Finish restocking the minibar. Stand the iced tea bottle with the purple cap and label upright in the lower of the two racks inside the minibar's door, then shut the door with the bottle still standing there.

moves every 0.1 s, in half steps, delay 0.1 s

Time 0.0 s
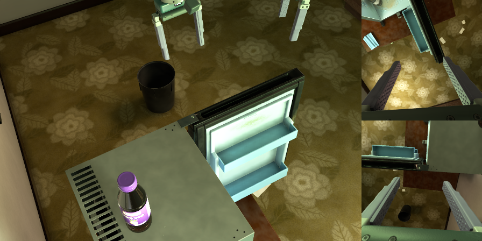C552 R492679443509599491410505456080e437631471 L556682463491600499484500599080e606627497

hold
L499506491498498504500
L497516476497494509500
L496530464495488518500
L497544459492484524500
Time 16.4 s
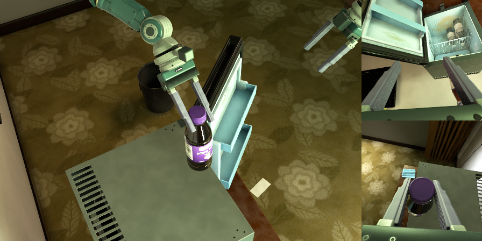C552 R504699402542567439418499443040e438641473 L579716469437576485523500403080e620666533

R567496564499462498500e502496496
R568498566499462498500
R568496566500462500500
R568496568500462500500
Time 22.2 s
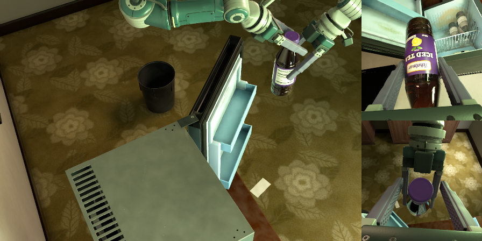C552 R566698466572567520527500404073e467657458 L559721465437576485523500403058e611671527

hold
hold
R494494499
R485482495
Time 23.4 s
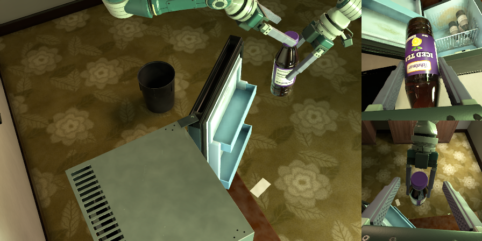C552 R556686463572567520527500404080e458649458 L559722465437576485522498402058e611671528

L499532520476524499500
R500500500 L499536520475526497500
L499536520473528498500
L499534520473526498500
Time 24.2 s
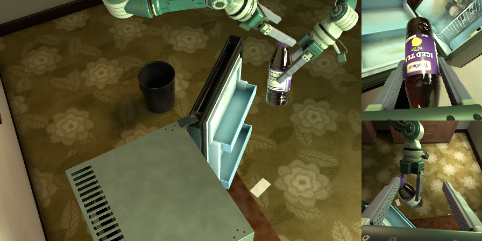C552 R556686463571567520527500404080e458649458 L558737473433571480485460409058e609676536

L497534521475528497500
L497534521473528498500
L499536520472526497500
L499536520472526497500
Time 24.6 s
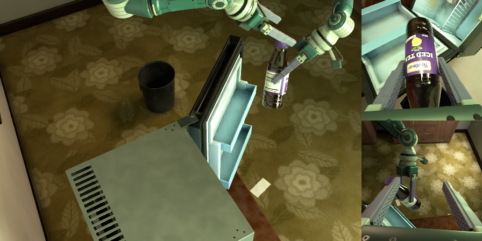C552 R556686463571567520527500404080e458649458 L557744477430569480470446421058e606678538

L497534521473526498500
L499534520473526498500
L497530518477524498500
L500524514482518497500
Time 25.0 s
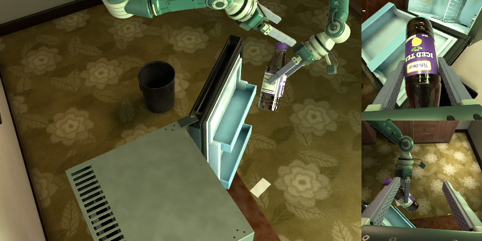C552 R556686463571567520527500404080e458649458 L556753482427565480454431443058e602681538

L501514509487512499500
L500504504
hold
hold
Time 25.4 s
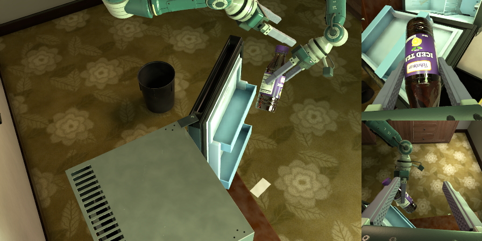C552 R556686463571567520527500404080e458649458 L556757484426564481449427454058e600681537

hold
hold
L502496499
hold
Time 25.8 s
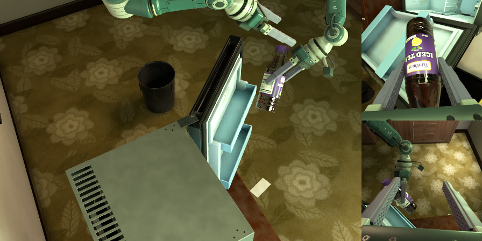C552 R556686463572567520527500404080e458649458 L556757484426564481449427454058e600681537

hold
hold
R500502500 L502500499
R500508500e500506500 L502506499e498508501
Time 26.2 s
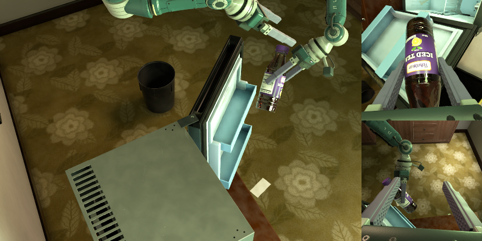C552 R556686463572567520527500404080e458649458 L556757484426564481449427454058e600681537

R500516500e500516500 L500514500e499518503
R500526500e500526500 L500524500e502528503
R500534500e500534500 L500530500e502534503
R500540500e500540500 L502538499e500540500
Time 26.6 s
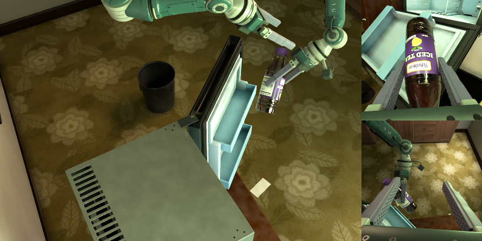C552 R556689463572567520527500404080e458653458 L556760484426564481449427454058e600685537

R500548500e500544500 L502546499e497542495
R500552500e499546503 L500552500e495544492
R500550500e499546503 L500548500e495542496
R500544500e500544500 L502542499e500542500
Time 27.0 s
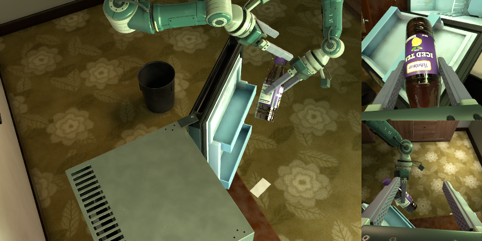C552 R556699463572567520527500404080e458662458 L556771484426564481449427454058e599694536

R500542500e500542500 L502540499e502542503
R500540500e500542500 L500540500e502542503
R500542500e500542500 L500540500e501542502
R500542500e500542500 L502538499e502542503
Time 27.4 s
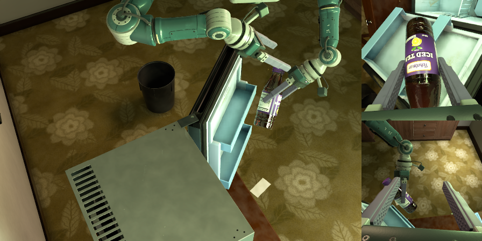C552 R556708463572567520527500404080e458671458 L556779484426564481449427454058e598703535

R499542498e500542500 L502540499e501542502
R501540497e500542500 L502540499e504542502
R500542500e500542500 L500540500e501542502
R500542500e500542500 L502538499e502542503
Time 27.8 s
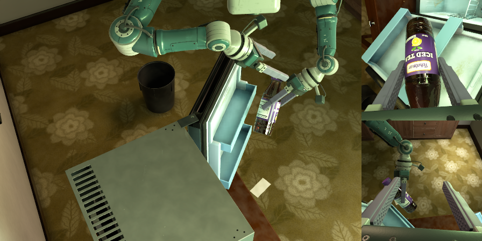C552 R556717463572567520527500404080e458680458 L556788484426564481449427454058e598712535

R500544500e500544500 L500542500e501542502
R500544500e500544500 L502542499e500542500
R500542500e500542500 L502540499e501542502
R500540500e500542500 L500538500e502542503
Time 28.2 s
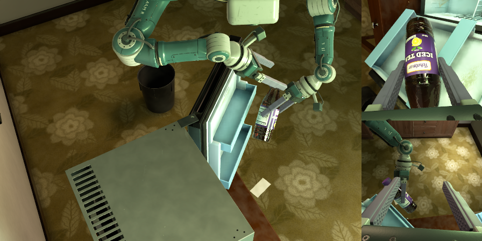C552 R556726463572567520527500404080e458690458 L556797484426564481449427454058e598721535

R500542500e500542500 L500540500e501542502
R500544500e500542500 L501542502e501542502
R502540499e500540500 L502538499e504540502
R500540500e500542500 L502538499e503540501
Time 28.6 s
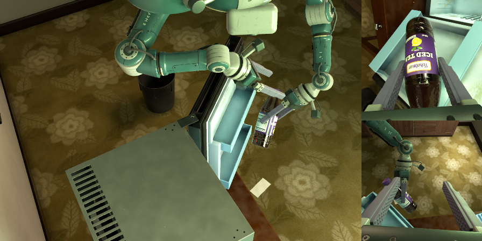C552 R556736463572567520527500404080e458699458 L556808484426564481449427454058e598731535

R500542500e500542500 L502540499e500542500
R500540500e500540500 L500538500e502542503
R500542500e500542500 L500540500e501542502
R500540500e500542500 L502538499e501540502
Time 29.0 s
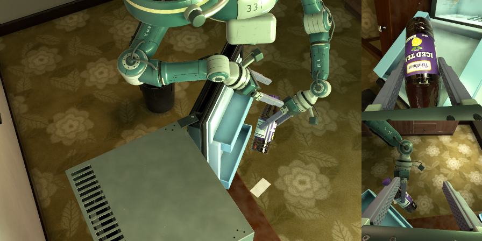C552 R556745463572567520527500404080e458708458 L556816484426564481449427454058e598739535

R500538500e500540500 L502536499e505542504
R500530500e501538497 L502528499e509540511
R500524500e501530497 L500522500e509532511
R502514499e500518500 L500512500e505518504
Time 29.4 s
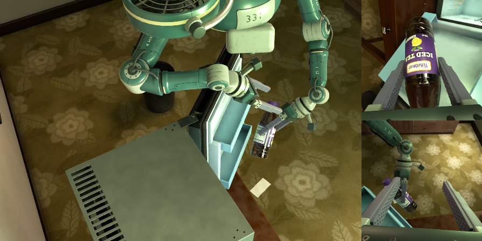C552 R556752463572567520527500404080e458716458 L557824484426564481449427454058e599748536

Le501506502
R500502500
hold
hold
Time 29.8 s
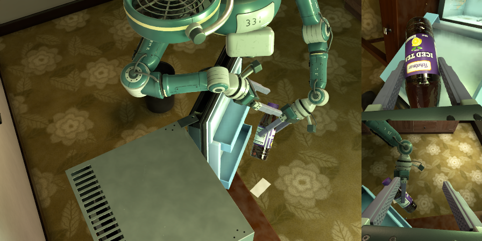C552 R556755463572567520527500404080e458719458 L557826484426564481449427454058e600751537

L497498499
L481498500
L459500503500498504500
L438500504502496506500
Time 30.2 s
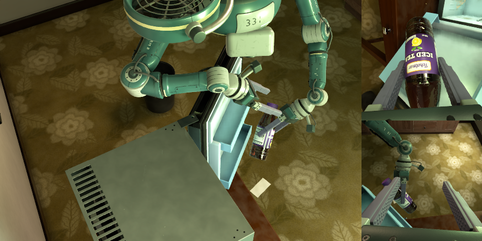C552 R556755463572567520527500404080e458718458 L555826484426564481449427454058e599751537

L428500506504496509500
L429500508504494509500
L437502512505492511500
L445504514505492511500
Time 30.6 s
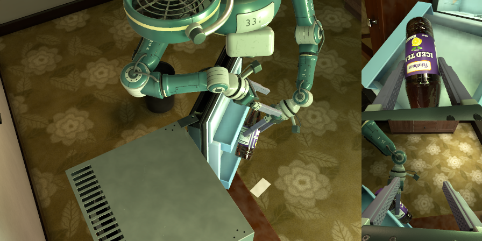C552 R556755463571567520527500404080e458719458 L541827485423561480454426451058e594753538

L456506514505492508500
L468508513507494507500
L480512517510496505500
L495516518517496501500
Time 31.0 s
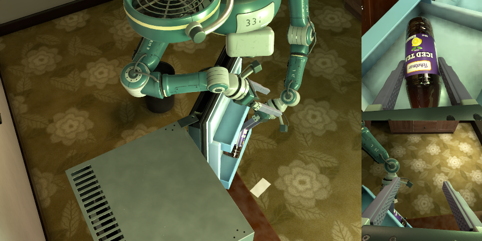C552 R556755463571567520527500404080e458719458 L531828488420556478462425445058e588755540

L503516519525496498500
L508514516529492498500
L510510515533488500500
L511506517533484500500
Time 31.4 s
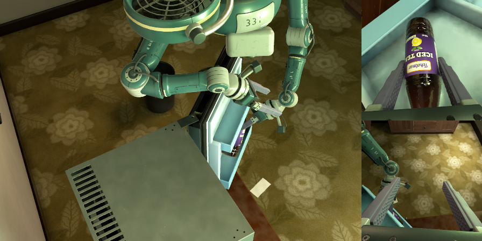C552 R556755463572567520527500404080e458719458 L531832492422560485464436432058e587755538

L511502517533482500500
L508502516533482500500
L506502513532482498500
L506504510533482496500
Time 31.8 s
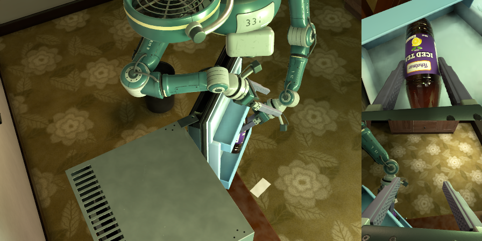C552 R556755463572567520527500404080e458719458 L533833496423564491474456414058e589754538

L505504508532484494500
L504502507532484494500
L503504508531482492500
L505506511531480492500
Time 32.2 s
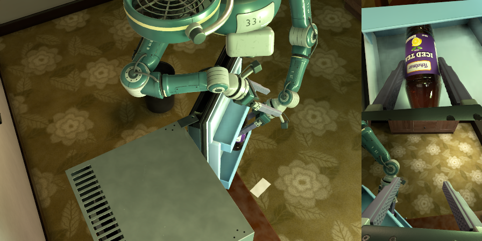C552 R556755463572567520527500404080e458719458 L534834498427568497482476405058e590754537

L506510510526478493500
L505512508520480494500
L503514505512484497500
L501514502506488498500
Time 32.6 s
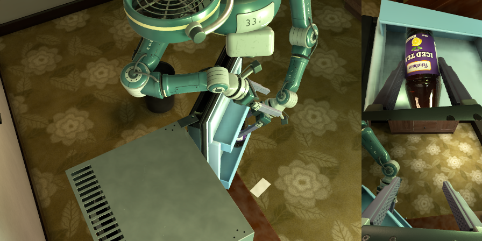C552 R556755463572567520527500404080e458719458 L535837500431573501498499400058e590754537

L501510502503492501500
L500506500
hold
L503502501
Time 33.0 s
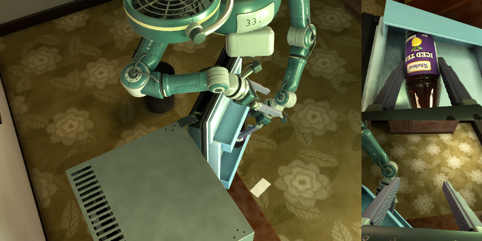C552 R556755463572567520527500404080e458718458 L534839500432573498504502400058e588754537

hold
L501502502502500499515
hold
hold
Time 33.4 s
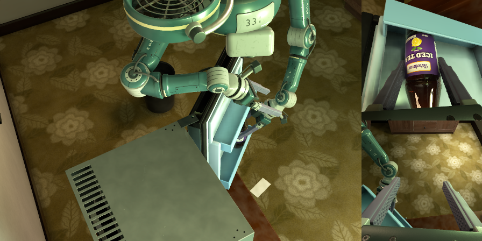C552 R556755463572567520527500404080e458719458 L535839500432573498504502400058e588754537

L501500502
hold
hold
hold
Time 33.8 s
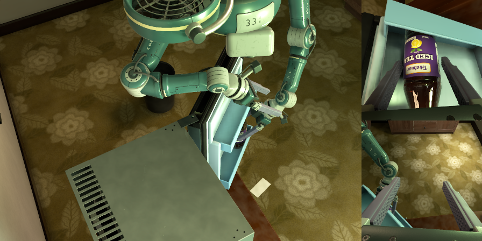C552 R556755463572567520527500404080e458719458 L535839500432573499504502400073e588754536

L510500501
L522498500
L539498501499500498500
L550496508499500498507
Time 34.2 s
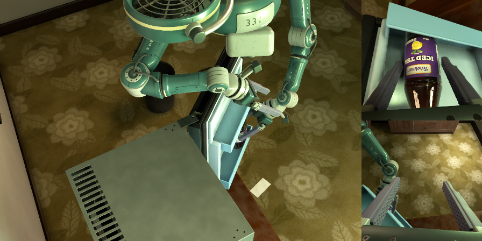C552 R556755463572567520527500404080e458719458 L537839500432573499504502400073e590754537

L558494524
L559494543500498500500
L553492568502498499500
L549488587
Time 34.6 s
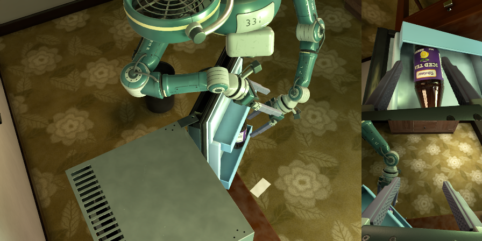C552 R556755463572567520527500404080e458719458 L549838505433574498505502400073e598753543

L545488597502498499500
L546488598
L545488597503498501500
L543488593
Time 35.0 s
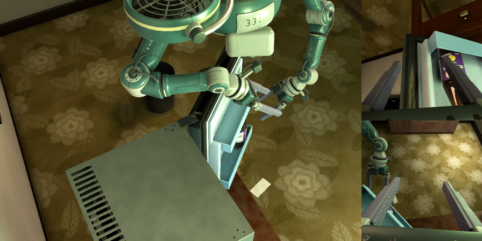C552 R556755463572567520527500404080e458719458 L559836525434575498506502400080e607747559

L536490579502500499500
L529492560502500499500
L515496535
hold
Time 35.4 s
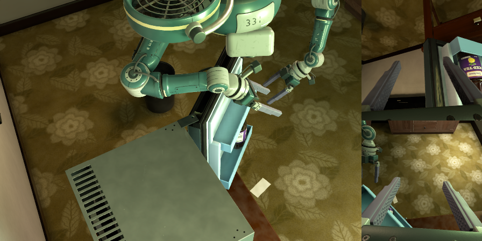C552 R556755463572567520527500404080e458719458 L566833540434575498507504400080e612740570

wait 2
L500500500
hold
L500502500
hold
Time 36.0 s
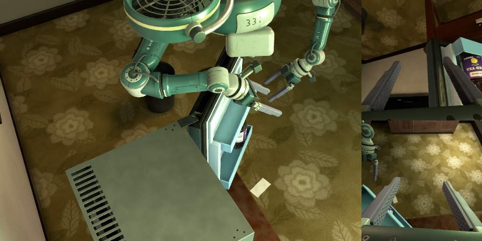C552 R556755463572567520527500404080e458719458 L568833543434575499507504400080e613739570

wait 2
R500498500 L500498500
R500492500e500490500 L500492500e495494503
R500482500e500480500 L498482501e493484504
R500472500e500470500 L498472501e497472502
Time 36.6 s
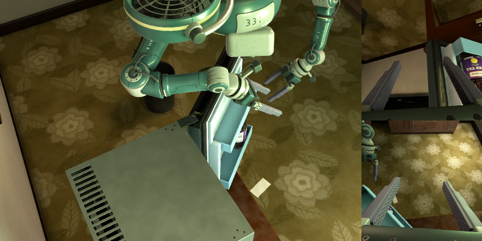C552 R556754463572567520527500404080e458718458 L568833543434575499507504400080e612739570

R500462500e500462500 L500462500e500462500
R500454500e500456500 L502454499e503454501
R500446500e501452497 L500446500e507450503
R500450500e501456497 L500450500e507452503
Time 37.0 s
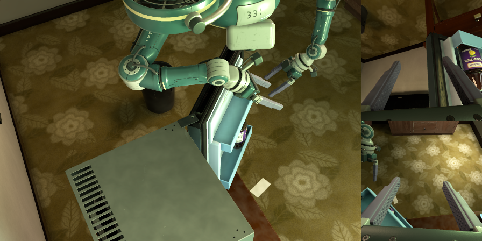C552 R556747463572567520527500404080e458710458 L567826543434575499507504400080e612731571

R500454500e500458500 L500456500e503456501
R500458500e500458500 L500458500e500458500
R500462500e500460500 L500460500e497460499
R500462500e500460500 L500460500e497460499
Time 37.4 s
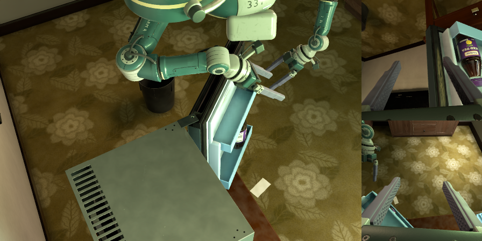C552 R556736463572567520527500404080e458701457 L567815543434575499507504400080e613721571

R500458500e500458500 L499458498e500458500
R500458500e500458500 L500460500e500460500
R500460500e500460500 L500460500e499460498
R500460500e500458500 L500460500e500458500
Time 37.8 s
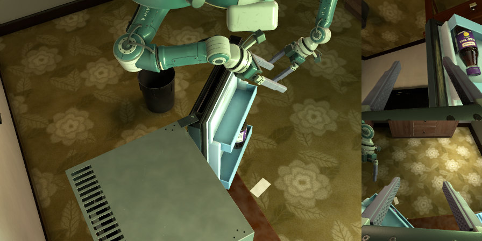C552 R556727463572567520527500404080e458692457 L568806543434575499507504400080e613712571

R500460500e500458500 L500460500e500460500
R500462500e500462500 L500462500e498462501
R500460500e500462500 L500460500e500460500
R500460500e500460500 L498460501e500460500
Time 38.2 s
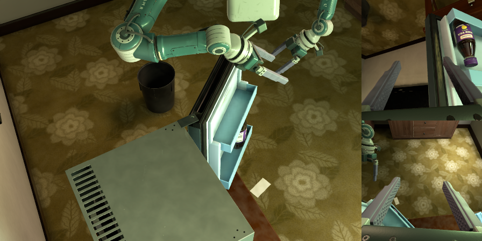C552 R556719463571567520527500404080e458683457 L568797543434575499507504400080e613704571

R500460500e500460500 L500460500e500460500
R500460500e500460500 L500460500e500460500
R500460500e500460500 L500460500e500460500
R500460500e500460500 L500460500e500460500
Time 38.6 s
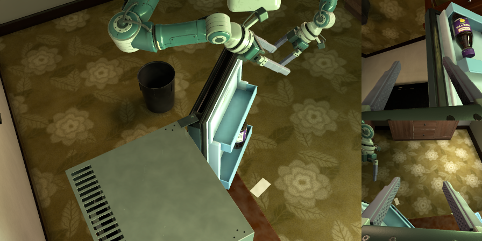C552 R556711463572567520527500404080e458675457 L567790543434575499507504400080e613695571

R500460500e500460500 L500460500e500460500
R500462500e500462500 L500462500e499462498
R500460500e500460500 L500460500e499460498
R500464500e500460500 L500464500e496462498
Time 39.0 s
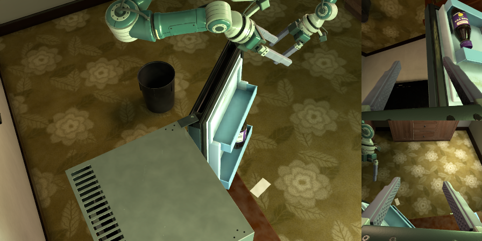C552 R556702463571567520527500404080e458666458 L567781543434575499507504400080e613687571

R500472500e499462503 L500470500e491468497
R500482500e501474502 L499480498e493478497
R501490502
hold
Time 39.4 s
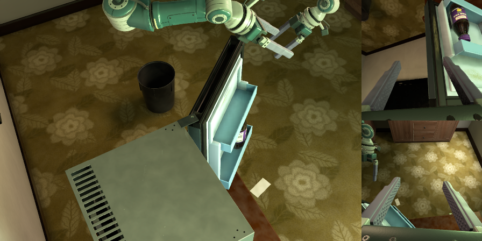C552 R556695463572567520527500404080e458658458 L567774543434575498507504400080e612680571

R500498500
hold
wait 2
R503500508501498497500
R507498522505494492500
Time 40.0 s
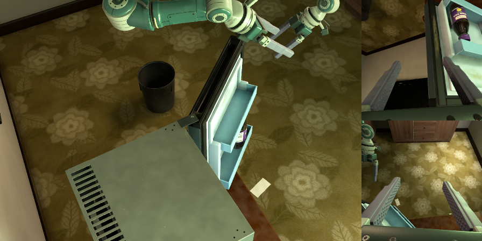C552 R556695463572567520527500404080e458658458 L567774543434575499507504400080e612680571

R511498540509488487500e498506504
R517494556513486480500e496506505
R519490566516486473500e495508508
R519486571518488469500e493514512
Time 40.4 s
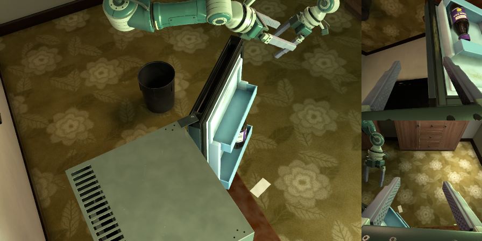C552 R558694471576559529534503406080e458660459 L567774543434575499507504400080e612680571

R520480568521494465500e494516513
R520478561522502464500e491518515
R516482544522512467500e490520518
R513494525519524474500e489520519
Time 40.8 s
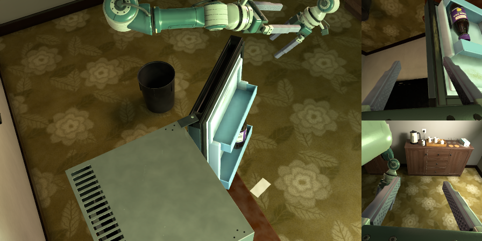C552 R563691485586534539539507408080e456663461 L567774543434575499507504400080e612680571

R507514507515536483500e487520520
R496540493511542495500e488518522
R478566488506544510500e486516523
R457608485502548532500e485516524
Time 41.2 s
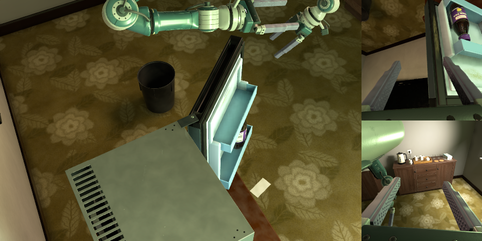C552 R564692488596517522520514403080e454667465 L567774543434575499507504400080e612680571

R434628497495540548500e486514526
R414632515492530558500e486512523
R395630532493518566500e488510522
R380620546495506570500
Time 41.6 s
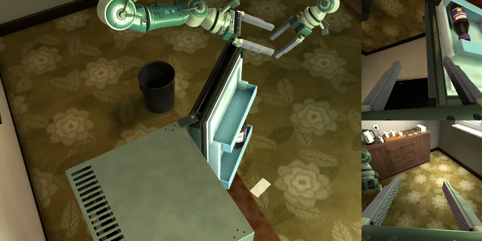C552 R551717488588546493486512402080e451670471 L567774543434575499507504400080e612680571

R371604559497494569500
R373582562498488563500
R381560562499484558500
R397540554501482547500e493504514
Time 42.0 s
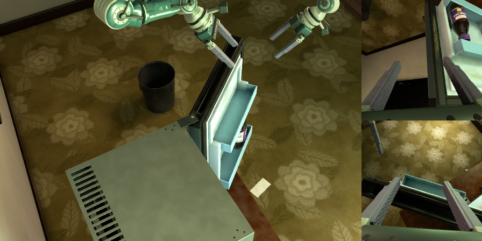C552 R525740500556582492484502401080e448671474 L567774543434575499507504400080e612680571

R420526542502484537500e491502513
R446514527502488525500
R475506513
R492502503
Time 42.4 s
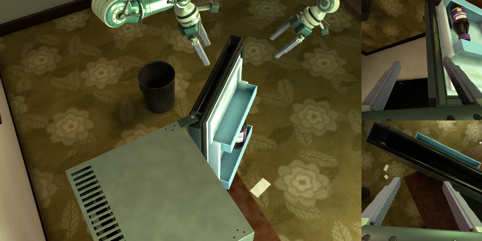C552 R507746509532595498495500400080e447672477 L567773543434575499507504400080e612680571

hold
hold
hold
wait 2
R502500499
